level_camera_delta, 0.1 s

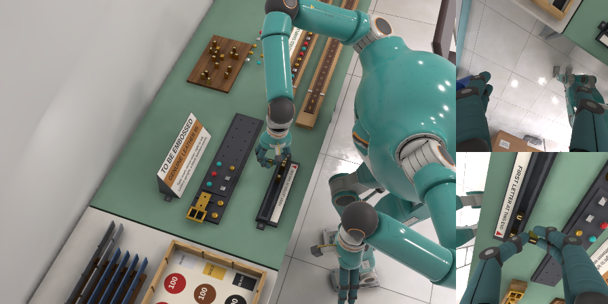R 130 1310 941, -4 100 1, -99 -4 -11, 8, tips 0 -13 145, 12 10 146, -12 14 147. L 258 1159 523, 0 100 0, -9 0 100, 126, tips 0 75 145, 12 -74 147, -12 -74 147. Base. Camera 1394, 0 80 60, 100 0 0

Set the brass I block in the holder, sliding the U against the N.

R516509468499500500492t500503499i500500501m500495498 L500500500 B500500500
